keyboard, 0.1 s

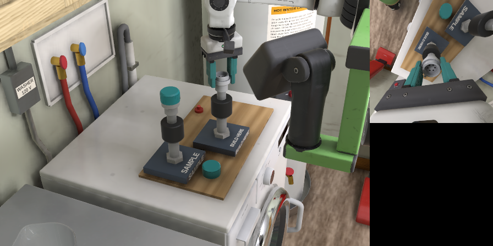R 69 591 1081, 0 100 0, -95 0 -32, 45. Base. Camera 799, -3 56 83, 100 5 0

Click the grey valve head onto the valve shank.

> z12
